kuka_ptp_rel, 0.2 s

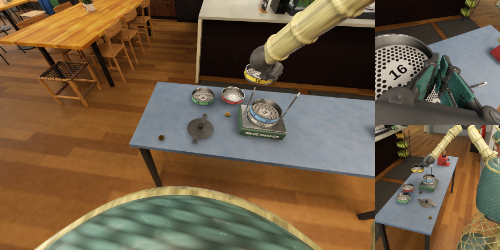R joints 141 7 16 108 75 50 131, 852 -258 284, 61 -53 -59, -65 -76 1, 5. Torso joints 657. Base. Camera 126 15 701, 62 13 -77, 21 -98 0

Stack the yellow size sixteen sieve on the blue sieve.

PTP_REL {A1 0.51, A2 1.43, A3 -1.82, A4 4.43, A5 -3.40, A6 0.86, A7 4.99}
GRIP(0.0)
SET_torso({t1 1.6})
